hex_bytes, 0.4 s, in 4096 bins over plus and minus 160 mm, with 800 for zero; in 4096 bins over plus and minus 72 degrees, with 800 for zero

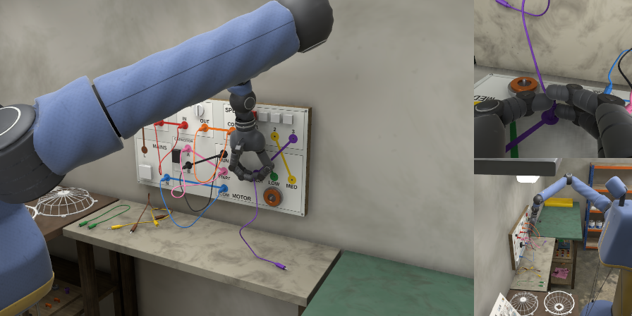R 44 502 1405, 11 98 19, -91 2 41, 0, tips 0 -11 157, 15 0 157, -15 13 160. Base. Camera 1526, 0 29 96, 100 1 0

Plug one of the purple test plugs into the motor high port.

84180479A800800800D6680076982F8008E08288008A2830800800800
